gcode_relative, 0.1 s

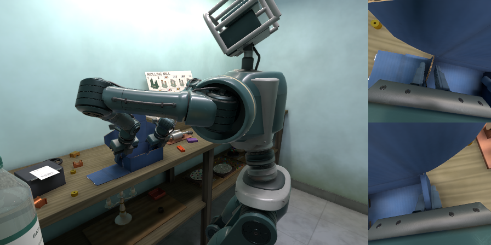R 485 -57 22, 54 -15 -83, -27 -96 0, 9. L 533 117 42, 50 -14 -86, -27 -96 0, 24. Base. Camera -116 735 449, 45 -85 -27, -89 -46 0

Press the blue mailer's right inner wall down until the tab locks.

T1 G91 G1 X0.0 Y0.0 Z0.0 A0.0 B0.0 C0.0 S0.0
T2 G91 G1 X-0.4 Y0.0 Z2.6
